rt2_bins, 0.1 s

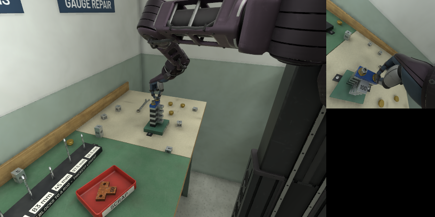R -297 -537 1000, 1 0 -100, -23 -97 0, 1, tips 8 30 104, 14 48 104, 6 38 53, -9 36 47, -18 35 42. Base. Camera 413 -270 1344, -84 -28 -47, -32 95 2

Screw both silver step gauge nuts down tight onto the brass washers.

0 128 128 128 128 128 128 255 123 118 132 127 135 131 128 128 128 128 128 128 128 128 128 128 128 128
